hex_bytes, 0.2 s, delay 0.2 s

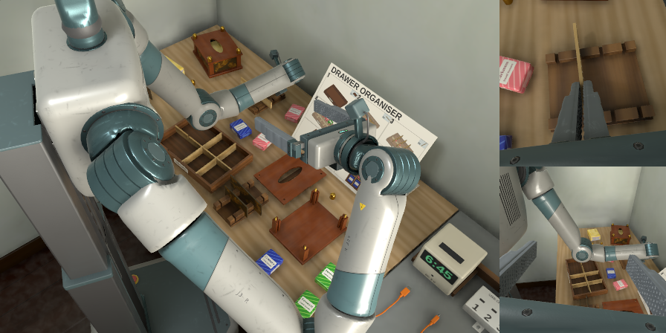R 82 624 631, -50 34 79, 86 14 49, 128. L 42 1157 1289, -38 79 48, 79 0 62, 4. Base. Camera 1205, 0 78 63, 100 0 0

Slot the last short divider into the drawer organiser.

8007F87FE80080080000083266876F6F180F960FF8800800800
